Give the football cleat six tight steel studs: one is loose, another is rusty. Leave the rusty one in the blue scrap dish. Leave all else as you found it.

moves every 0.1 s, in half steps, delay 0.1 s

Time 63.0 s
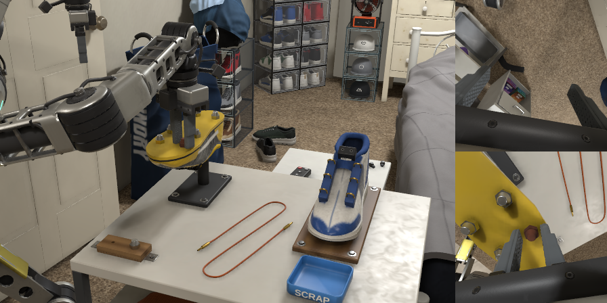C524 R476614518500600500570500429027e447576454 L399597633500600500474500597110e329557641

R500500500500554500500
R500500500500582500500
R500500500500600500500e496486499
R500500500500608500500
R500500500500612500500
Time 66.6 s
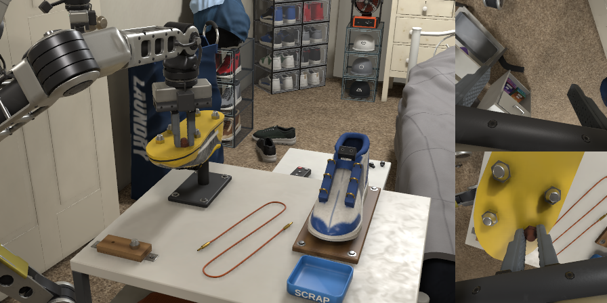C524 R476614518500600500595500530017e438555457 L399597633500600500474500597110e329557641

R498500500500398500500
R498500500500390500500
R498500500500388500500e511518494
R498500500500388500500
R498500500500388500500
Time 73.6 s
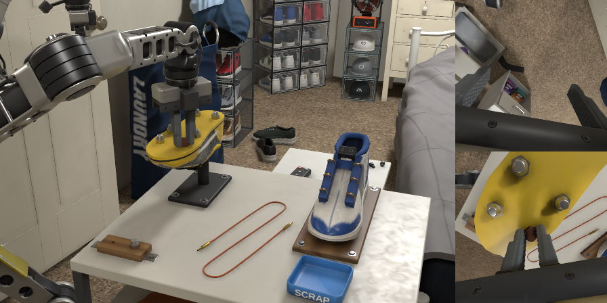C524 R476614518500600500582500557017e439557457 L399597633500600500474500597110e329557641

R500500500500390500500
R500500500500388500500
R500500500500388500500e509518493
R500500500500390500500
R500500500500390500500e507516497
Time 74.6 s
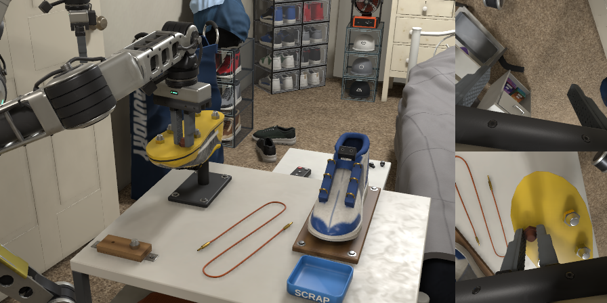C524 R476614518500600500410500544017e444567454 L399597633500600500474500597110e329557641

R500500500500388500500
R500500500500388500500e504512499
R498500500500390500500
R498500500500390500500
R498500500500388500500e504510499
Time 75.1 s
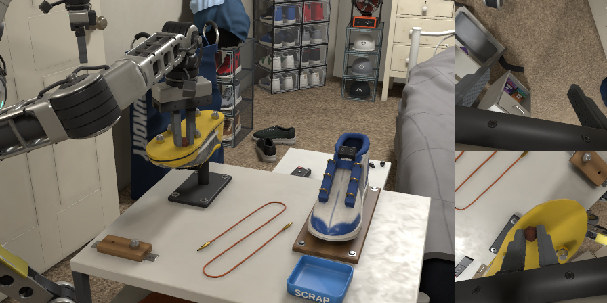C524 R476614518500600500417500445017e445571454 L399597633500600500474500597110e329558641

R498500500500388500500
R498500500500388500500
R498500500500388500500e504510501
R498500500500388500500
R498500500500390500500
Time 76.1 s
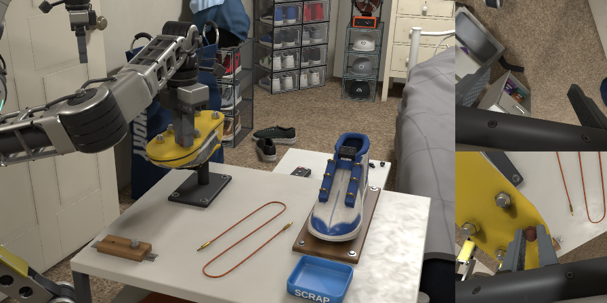C524 R476614518500600500570500428017e447576454 L399597633500600500474500597110e329557641

hold
R498500500500500500510
R498500500500500500509
hold
hold
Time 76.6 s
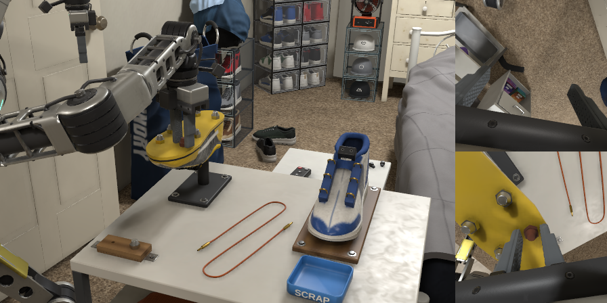C524 R476614518500600500570500429026e447577454 L399597633500600500474500597110e329557641

R500500500500520500500
R500500500500554500500
R500500500500584500500e496488499
R500500500500600500500
R500500500500608500500
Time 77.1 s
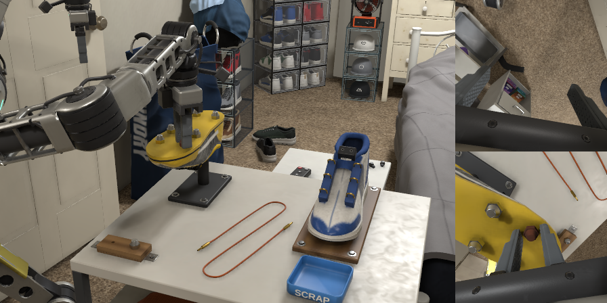C524 R476614518500600500532500405026e447575454 L399597633500600500474500597110e329557641

R500502500500610502500e496486501
R500500500500612500500
R500498500500612500500
R500500500500610500500e494486499
R502500500500610500500
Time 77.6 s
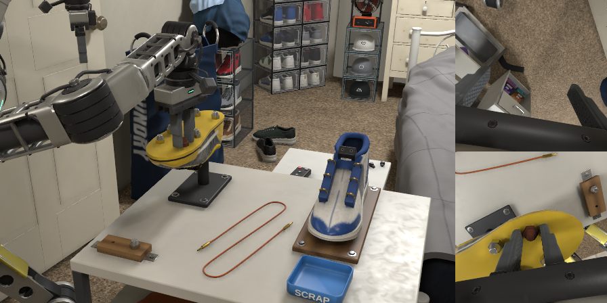C524 R476614518500600500434500425026e446573454 L399597633500600500474500597110e329557641

R500500500500612500500
R500500500500612500500e494484501
R500500500500612500500
R500498500500610500500
R500500500500610500500e492484501
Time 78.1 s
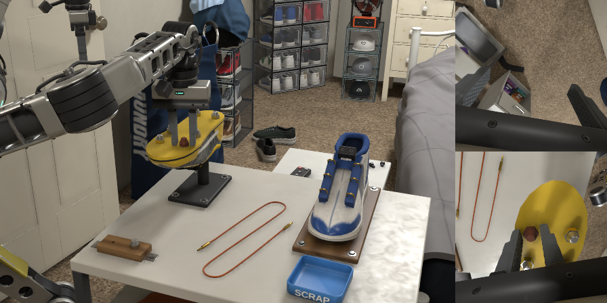C524 R476614518500600500402500519026e444568454 L399597633500600500474500597110e329557641

R500500500500612500500
R498500500500612500500e492482501
R500500500500610500500
R500500500500610500500e491482503
R500500500500612500500
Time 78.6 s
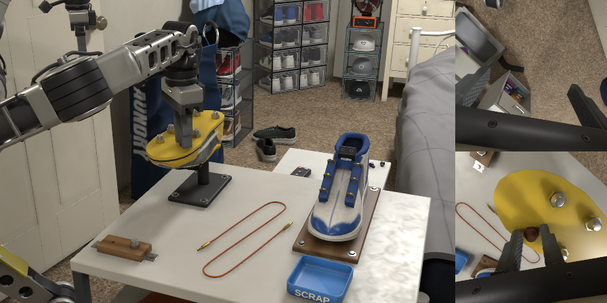C524 R476614518500600500467500594026e443564455 L399597633500600500474500597110e329557641

R500500500500612500500
R500500500500610500500e489480502
R500500500500610498500
R500498500500612498500e487478504
R500500500502606500500
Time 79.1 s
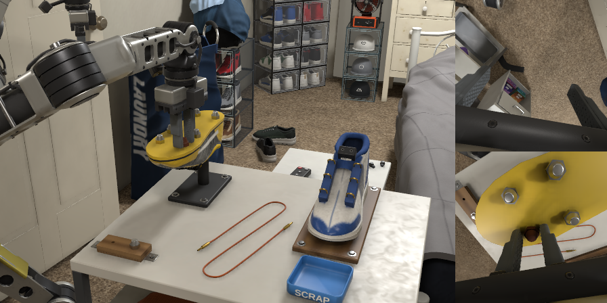C524 R476614518500600499565500576026e440559456 L399597633500600500474500597110e329557641

R500500500500594500500
R500500500500568500500e491484507
R500500500500532500500
R500500500
hold
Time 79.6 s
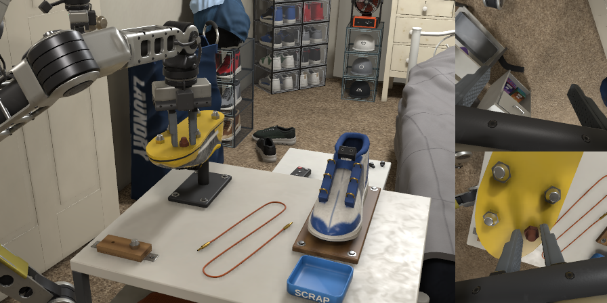C524 R476614518500600500597500525026e438555457 L399597633500600500474500597110e329557641

R500500500500498500474
hold
R500500500500500500500
hold
R498500500500482500500
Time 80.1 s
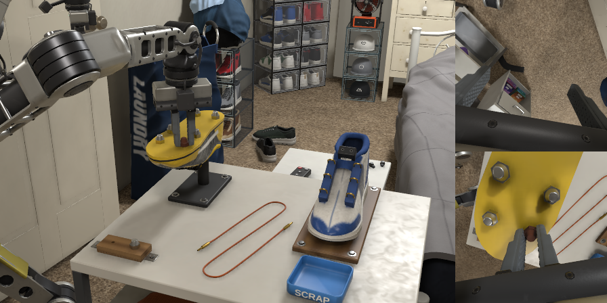C524 R476614518500600500597500525017e438555457 L399597633500600500474500597110e329557641

R498500500500448500500
R498500500500416500500
R498500500500398500500e509516493
R498500500500392500500
R498500500500390500500
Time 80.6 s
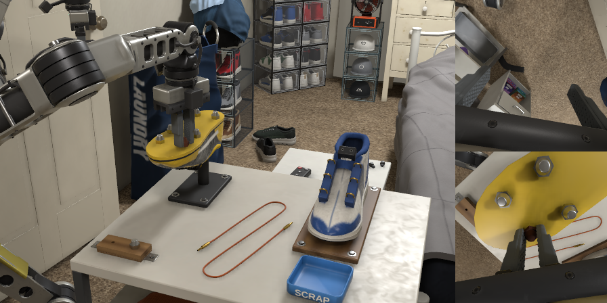C524 R476614518500600500561500579017e440558456 L399597633500600500474500597110e329557641

R498500500500388500500e509518495
R498500500500388500500
R498500500500388500500
R498500500500388500500e509516497
R498500500500390500500
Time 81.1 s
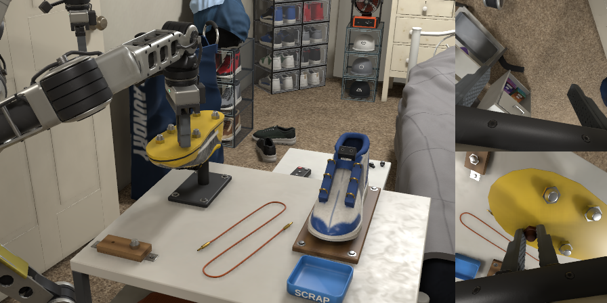C524 R476614518500600500462500593017e442564454 L399597633500600500474500597110e329557641

R498500500500390500500
R498500500500388500500e506514499
R498500500500388500500
R498500500498388500500
R498500500500388500500e506512501
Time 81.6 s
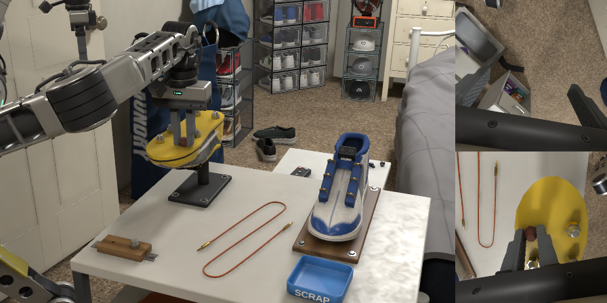C524 R476614518500600500403500524017e444568454 L399597633500600500474500597110e329557641

R498500500500390500500
R498500500498390500500
R498500500500388500500e506512501
R498500500500388500500
R498500500500388500500
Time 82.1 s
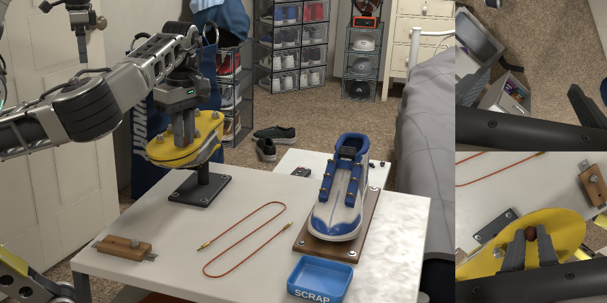C524 R476614518500600500438500422017e446572454 L399597633500600500474500597110e329557641

R498500500500388500500e504510503
R498500500500390500500
R498500500500390500500
R498500500500394500500e504508501
R498500500500404500500
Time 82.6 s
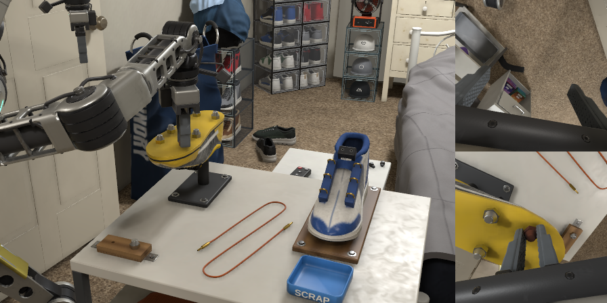C524 R476614518500600500536500407017e447576454 L399597633500600500474500597110e329558641

R498500500500432500500
R498500500500468500500
hold
hold
R498500500500500500510
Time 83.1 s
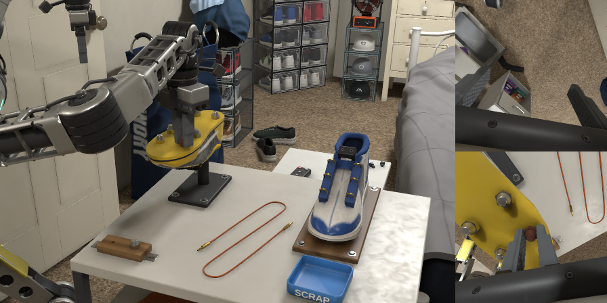C524 R476614518500600500570500429017e448577454 L399597633500600500474500597110e329557641

R498500500500500500509
hold
hold
R502500500500508500500
R502500500500536500500
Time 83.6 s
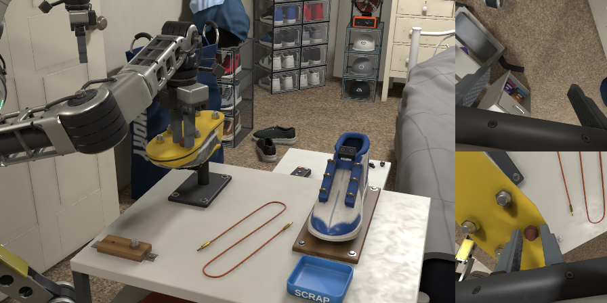C524 R476614518500600500570500428026e448577454 L399597633500600500474500597110e329557641

R500500500500568500500e496488499
R500500500500592500500
R500498500500606500500
R500500500500612500500e496488499
R500500500500612500500
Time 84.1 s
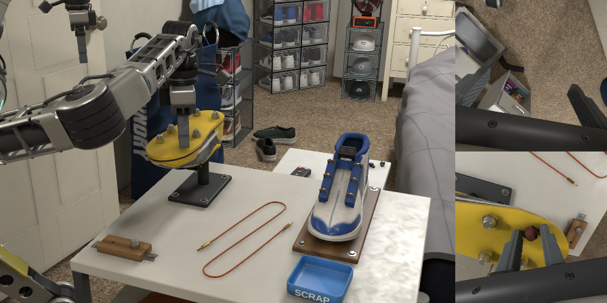C524 R476614518500600500501500400026e447575454 L399597633500600500474500597110e329557641

R500500500500610500500e494486499
R500500500500610500500
R500500502500612500500
R500500500500612500500e494484501
R500500500500610500500
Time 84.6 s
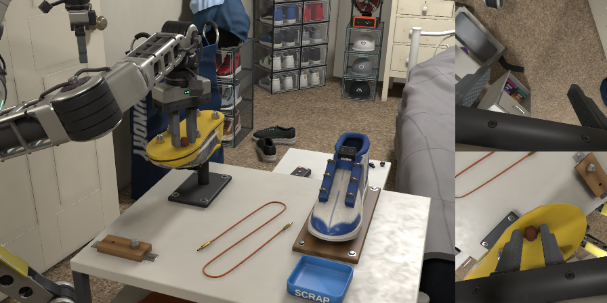C524 R476614518500600500414500449026e446572454 L399597633500600500474500597110e329557641

R500498500500610500500
R500500500500612500500e494484499
R500500500500612500500
R500500500500610500500e492482501
R500500500500610500500
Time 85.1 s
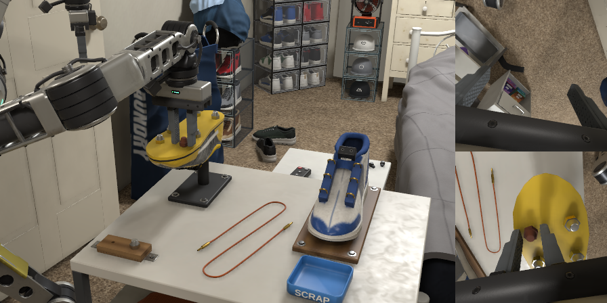C524 R476614518500600500412500548026e444567454 L399597633500600500474500597110e329557641

R500498500500612500500
R500500500502612500500e492482501
R500500500502610500500
R500500500500610500500
R500502500500612500500e491482505
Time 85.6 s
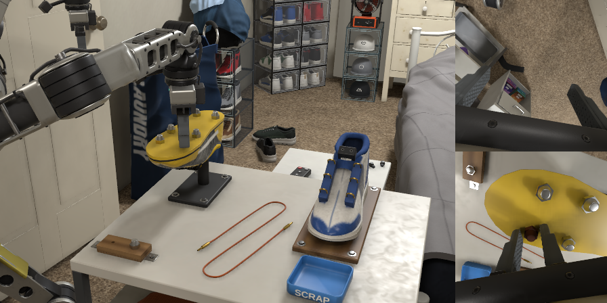C524 R476614518500600500498500600026e442563455 L399597633500600500474500597110e329557641

R500500500500612500500
R498498500500610500500e489478506
R500500500500608500500
R500500500500600500500
R500500500500586500500e489484506
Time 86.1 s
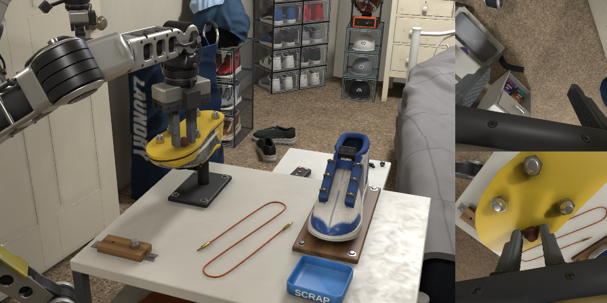C524 R476614518500600500584500554026e439558456 L399597633500600500474500597110e329557641

R500500500500550500500
R500498500500516500500
R500500500500502500500
R500500500500500500474
hold
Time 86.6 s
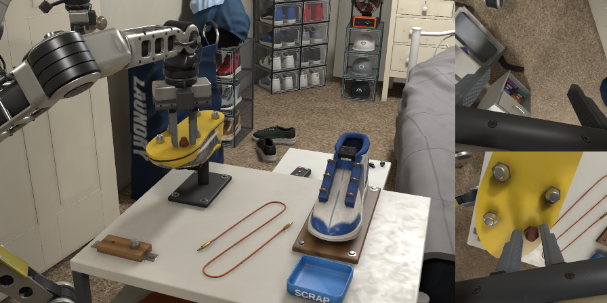C524 R476614518500600500597500525026e438556457 L399597633500600500474500597110e329558641

hold
hold
R498500500500494500500
R498500500500462500500
R498500500500424500500
R498500500500402500500e509516493
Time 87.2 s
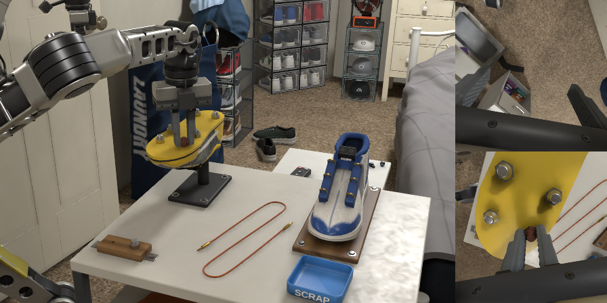C524 R476614518500600500595500530017e438556457 L399597633500600500474500597110e329558641

R500500500500392500500
R500500500500388500500e509518493
R500500500500388500500
R500500500500390500500
R500500500500390500500e507516495
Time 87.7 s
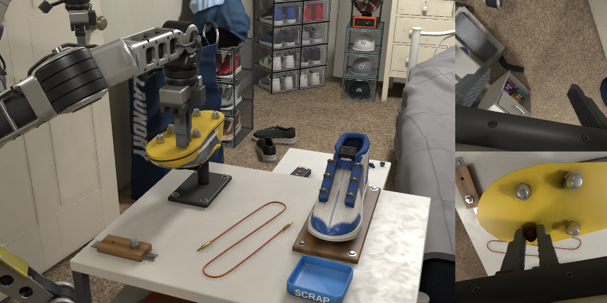C524 R476614518500600500521500598017e441561455 L399597633500600500474500597110e329557641

R500500500500388500500
R500500500500388500500
R500500500500390500500e507514497
R500500500500390500500
R500500500500388500500
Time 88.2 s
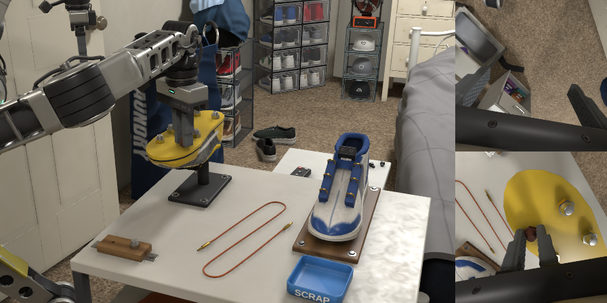C524 R476614518500600500426500568017e443566454 L399597633500600500474500597110e329557641

R500500500500388500500e504512499
R500500500500388500500
R500498500500390500500
R498498500500390500500e504510499
R498498502500388500500
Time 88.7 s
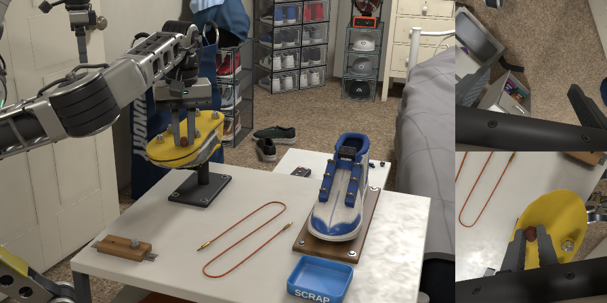C524 R476614518500600500405500470017e445571454 L399597633500600500474500597110e329558641

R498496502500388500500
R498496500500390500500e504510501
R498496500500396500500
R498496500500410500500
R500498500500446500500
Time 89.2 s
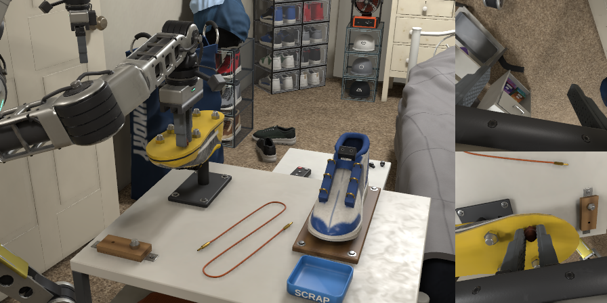C524 R476613518500600500476500403017e446574454 L399597633500600500474500597110e329557641

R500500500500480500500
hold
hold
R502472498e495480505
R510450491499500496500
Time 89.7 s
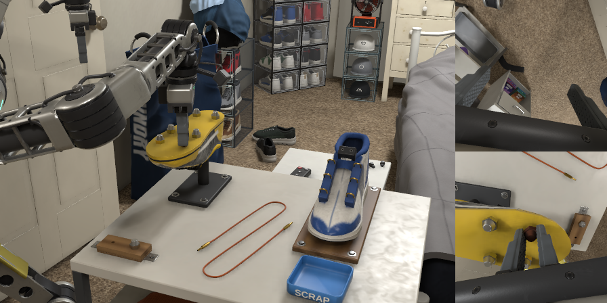C524 R476613518500600500500500400017e447575454 L399597633500600500474500597110e329557641

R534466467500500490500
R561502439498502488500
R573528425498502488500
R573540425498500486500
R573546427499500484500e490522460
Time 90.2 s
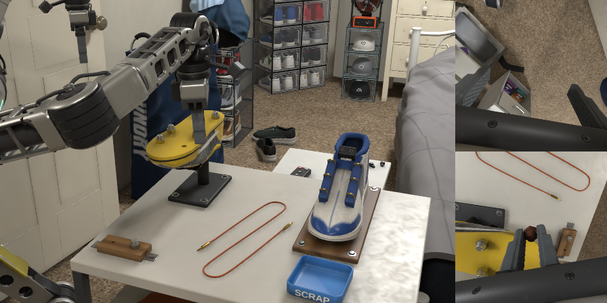C524 R487609507508600499500499400017e445574449 L399597633500600500474500597110e329557641

R573548427499500484500
R573546427499500484500
R571546427498500486500
R571546429498500486500
R573546429499500484500
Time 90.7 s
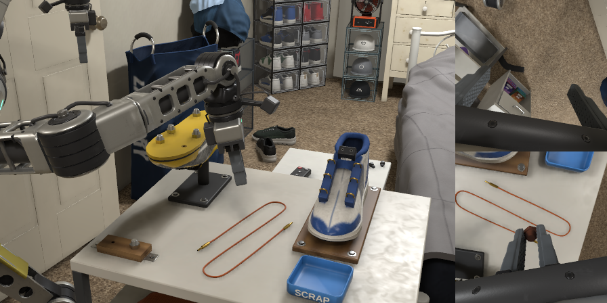C524 R507622487521598498500498400017e443581440 L399597633500600500474500597110e329557641

R571546429499500484500
R568544430499500484500e498520489
R563540438499500484500e499516494
R558534445498500486500
R548528455498502486500
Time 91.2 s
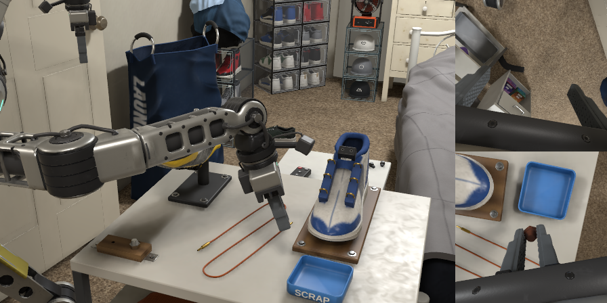C524 R526634468535594497500497400017e442588437 L399597633500600500474500597110e329557641

R536520467500502486500
R519510483500500490500
R507502493
hold
hold
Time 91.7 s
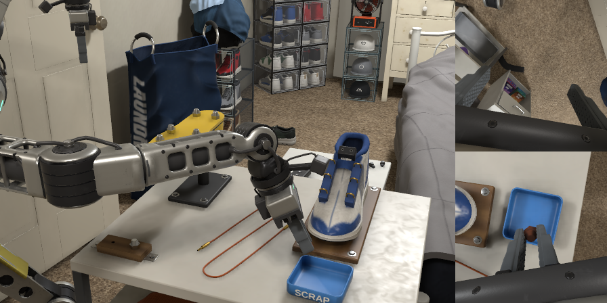C524 R534639460544590496499496400017e442591436 L399597633500600500474500597110e329557641

R504520501
R510540502
R512552500
R512552500
R510544500
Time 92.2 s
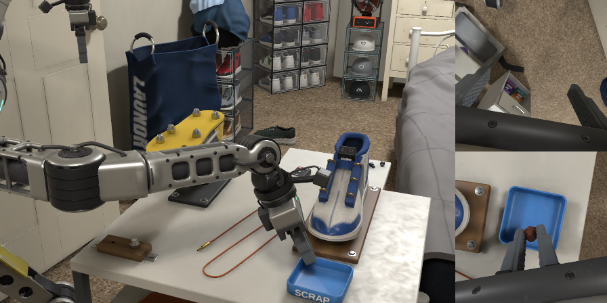C524 R535646460543590496498496400017e444594438 L399597633500600500474500597110e329557641

R508536499
R506526499
R504518501500500500511
R502508500
hold
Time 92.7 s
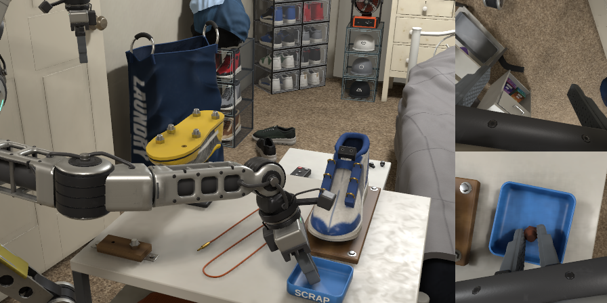C524 R537655460543590496499496400028e445598440 L399597633500600500474500597110e329557641

hold
hold
hold
R500474500
R494450499502500502506e499474496
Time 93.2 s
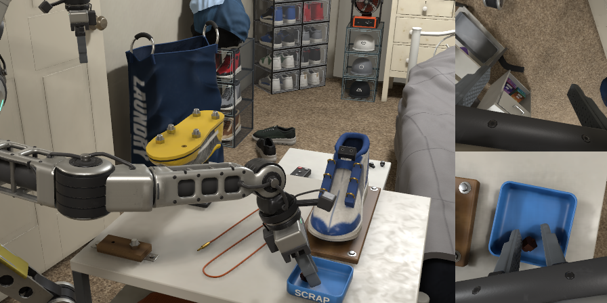C524 R537655460543590496499496400028e445599440 L399597633500600500474500597110e329557641

R469440501501498506500e489466478
R441446502500496512500e474468459
R415466502500496514500e463480443
R400486502500496514500e456488438
R394498503500496514500
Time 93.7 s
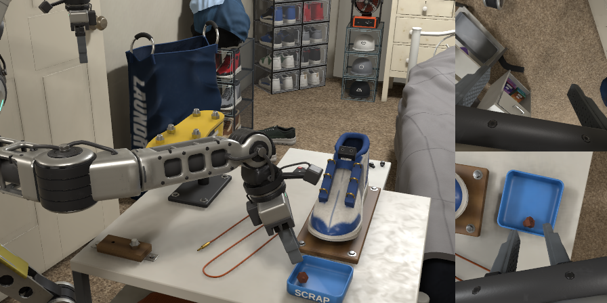C524 R526642460537593497501496400034e440591432 L399597633500600500474500597110e329557641

R391502506500496514500
R393504511500496514500
R394502517500496514500
R396502527501496516500
R399504536501496516500
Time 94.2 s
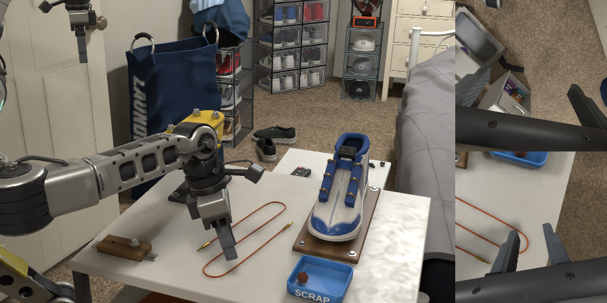C524 R497642462526596497505496400034e427592418 L399597633500600500474500597110e329557641

R402504542500496514500
R405502549500496514500e493494495
R410502554501496516500e502488502
R414502555501496516500
R422502552502496514500
